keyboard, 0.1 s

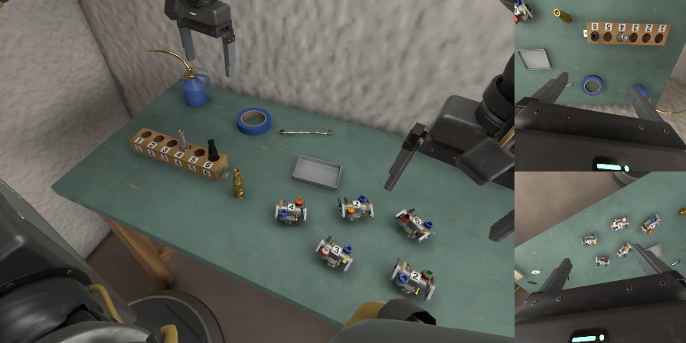R 223 273 184, 0 100 0, -81 0 59, 110. L -109 298 579, 0 100 0, -81 0 59, 110. Camera 572, 0 76 65, 100 1 0

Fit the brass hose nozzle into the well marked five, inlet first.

R> a1 w16 q1 L> a13 w9 q1
